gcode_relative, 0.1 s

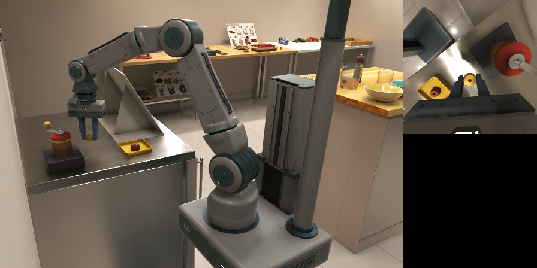R 335 -435 88, 0 -1 -100, 83 -55 0, 28. Base. Camera 613 666 552, -51 -77 -38, -84 54 3

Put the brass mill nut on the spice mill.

G91 G1 X13.0 Y-0.8 Z17.8 A0.2 B0.2 C11.5 S0.4
